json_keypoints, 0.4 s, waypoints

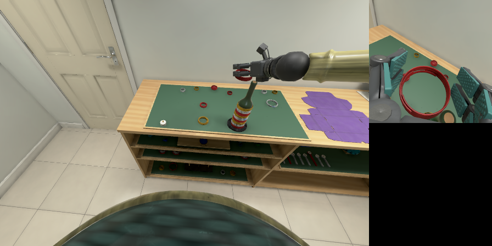R 764 -215 374, 83 31 -46, 35 -94 0, 82. Base. Camera 129 6 688, 67 6 -74, 8 -100 0
{"arm": {"points": [664.5, -251.7, 429.0, 746.6, -166.8, 373.7, 782.2, -262.3, 373.8]}, "base": [0.0, 0.0, 0.000]}

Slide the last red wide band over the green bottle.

{"arm": {"points": [655.8, -304.6, 427.8, 741.8, -223.9, 372.3, 772.9, -320.5, 372.9]}}
